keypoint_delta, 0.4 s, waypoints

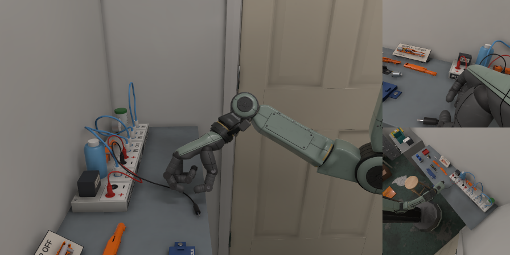R -8 433 643, -10 88 -47, -100 -9 3, 9, tips 22 36 129, 23 77 131, 8 52 90, -14 49 80. Base. Camera 467, 0 37 93, 100 0 0

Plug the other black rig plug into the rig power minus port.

R496508473540503518542507502t500500500i500500500m500500500r500500500 B500500500
